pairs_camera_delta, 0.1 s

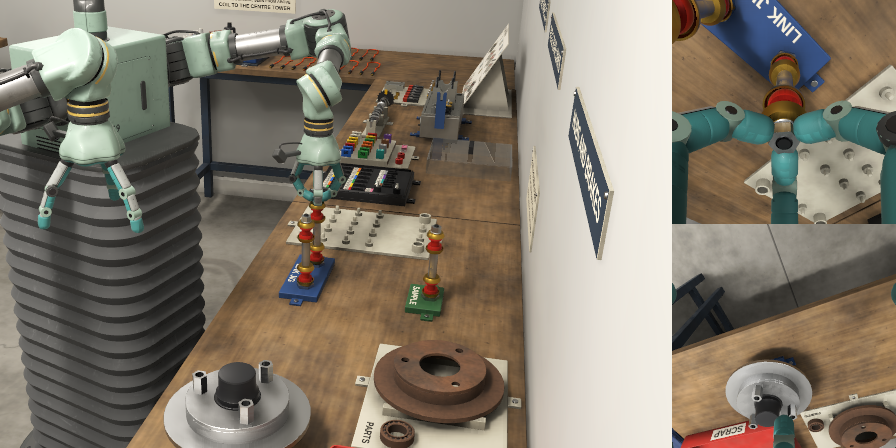R -371 -19 1235, -3 91 40, 88 -17 44, 142, tips 0 -82 147, 71 41 147, -71 41 147. L -39 -46 1644, -2 91 40, -88 -21 42, 14, tips 0 16 132, 13 -8 132, -13 -7 133. Base. Camera 776, 3 -91 -40

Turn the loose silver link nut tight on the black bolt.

R: position x=+0 y=-1 z=+0 | L: position x=+1 y=-1 z=+0 rotation rx=-0.6 ry=+21.9 rz=+9.8 grip=-14 thumb thumb_x=+0 thumb_y=-6 thumb_z=-4 index index_x=-7 index_y=+6 index_z=-6 middle middle_x=+9 middle_y=+5 middle_z=-6 | base forward=+0 left=+0 turn_left=+0.0
